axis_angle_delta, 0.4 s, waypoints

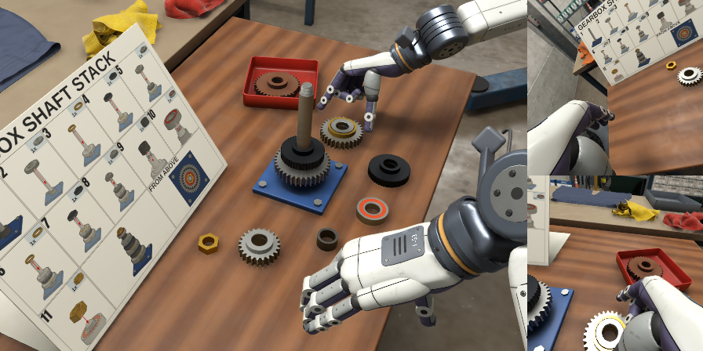R 585 -399 789, 26 43 -87, 86 -52 0, 64, tips 15 -7 124, 15 99 126, 6 44 74, -10 40 66, -21 39 59. L 543 121 929, 0 0 -100, -100 0 0, 96, tips 15 12 123, 21 -106 124, 4 -106 125, -13 -107 122, -28 -104 102. Base. Camera 600 469 1435, 11 -72 -69, -99 -16 0

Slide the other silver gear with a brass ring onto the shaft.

right position: 0.0 -0.1 -3.9; rotation: -0.11 0.70 -0.70 0.7; gripper: 6.4; thumb: 0.0 0.1 0.0; index: 0.0 0.2 0.0; middle: 0.0 0.0 0.0; ring: 0.0 0.0 0.0; little: 0.0 0.0 0.0
left position: 0.0 0.0 0.0
base: 0.0 0.0 0.0
